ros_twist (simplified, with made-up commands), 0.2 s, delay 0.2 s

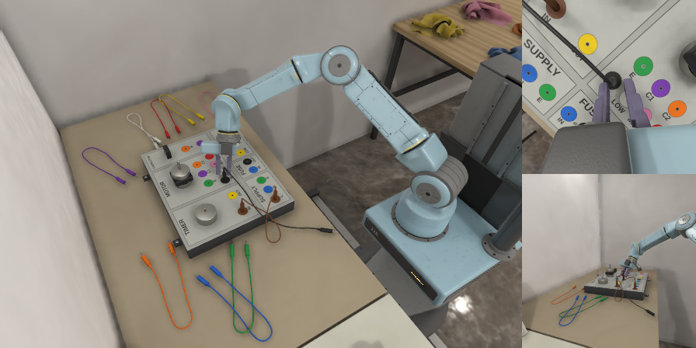R 518 -376 76, 32 43 -84, 86 -51 7, 20. Base. Camera 795 353 918, -32 -59 -74, -87 49 -2

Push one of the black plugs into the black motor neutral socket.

twist: {linear: {x: -0.010, y: -0.006, z: 0.028}, angular: {x: 0.00, y: 0.00, z: 0.00}}
gripper: {position: 0.020}
cmd_vel: {linear: {x: 0.000, y: 0.000}, angular: {z: 0.00}}
